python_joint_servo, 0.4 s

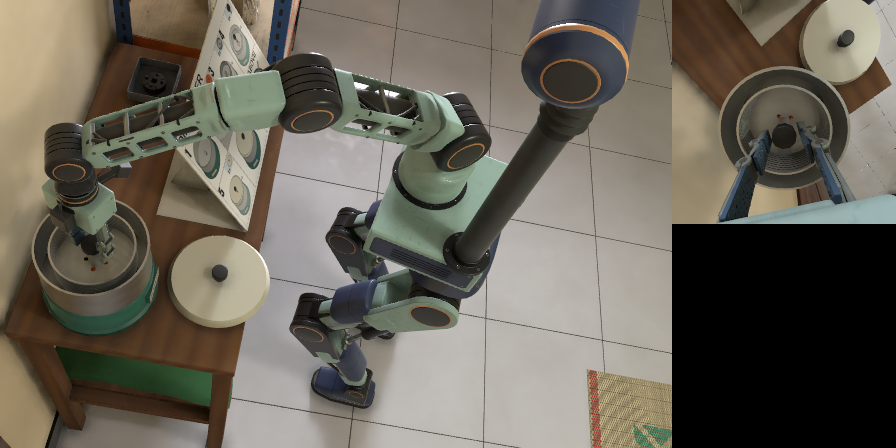R joints -42 53 -12 61 10 67 132, 549 374 174, 0 0 -100, -98 19 0, 47. Torso joints 334. Base. Camera 122 874 1375, 3 -52 -86, -93 -33 17
arm.servo_j([-0.733, 0.921, -0.211, 1.069, 0.177, 1.168, 2.296])
arm.gripper.move(0.047)
torso.move(0.334)
base.move(0.000, 0.000, 0.000)

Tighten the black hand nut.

arm.servo_j([-0.642, 0.916, -0.033, 1.064, 0.023, 1.164, 1.495])
